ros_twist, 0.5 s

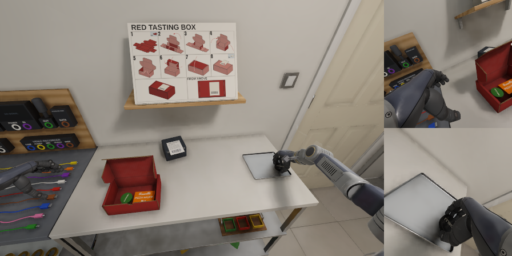R 599 -532 841, 3 0 -100, 100 0 3, 43, tips 15 19 124, 21 76 125, 4 79 125, -12 74 122, -27 76 110. L 497 432 1017, 17 -36 -92, -98 6 -20, 80, tips 15 0 125, 21 -94 125, 4 -94 125, -13 -94 122, -27 -94 107. Base. Head -7 36. Camera 120 -11 1477, 81 -10 -58, -12 -99 0

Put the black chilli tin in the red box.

right_twist: {linear: {x: -0.030, y: 0.114, z: 0.121}, angular: {x: 0.00, y: 0.00, z: 0.00}}
right_gripper: {position: 0.028}
right_thumb: {thumb_x: 0.000, thumb_y: 0.003, thumb_z: 0.000}
right_index: {index_x: -0.002, index_y: -0.005, index_z: 0.000}
right_middle: {middle_x: 0.000, middle_y: -0.005, middle_z: -0.001}
right_ring: {ring_x: 0.000, ring_y: -0.006, ring_z: 0.000}
right_little: {little_x: 0.000, little_y: -0.003, little_z: 0.000}
left_twist: {linear: {x: 0.000, y: 0.000, z: 0.000}, angular: {x: 0.00, y: 0.00, z: 0.00}}
left_gripper: {position: 0.079}
left_thumb: {thumb_x: 0.000, thumb_y: 0.000, thumb_z: 0.000}
left_index: {index_x: 0.000, index_y: 0.000, index_z: 0.000}
left_middle: {middle_x: 0.000, middle_y: 0.000, middle_z: 0.000}
left_ring: {ring_x: 0.000, ring_y: 0.000, ring_z: 0.000}
left_little: {little_x: 0.000, little_y: 0.000, little_z: 0.000}
cmd_vel: {linear: {x: 0.000, y: 0.000}, angular: {z: 0.000}}
head: {pan: 0.00, tilt: 0.00}
